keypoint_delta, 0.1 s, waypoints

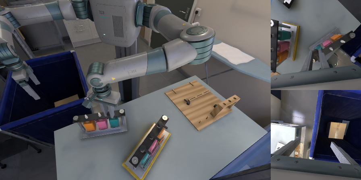R -597 559 504, 0 100 0, -46 0 89, 128. L -125 537 322, 0 100 0, -96 0 29, 22. Base. Camera 789, 1 74 67, 100 -1 0

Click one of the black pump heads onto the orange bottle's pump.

R499500500 L377509513506500490490500506 B500500500
